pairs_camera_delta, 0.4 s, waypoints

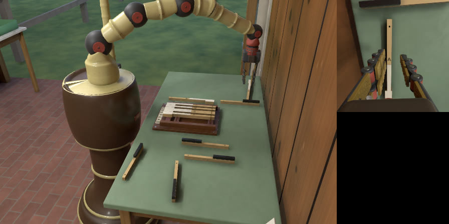R 455 -178 1663, 2 86 51, -97 -10 21, 30. Base. Camera 1640, -3 -85 -52

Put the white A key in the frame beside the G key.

position x=+13 y=+25 z=+25 rotation rx=+0.4 ry=+3.3 rz=+1.4 | base forward=+0 left=+0 turn_left=+0.0
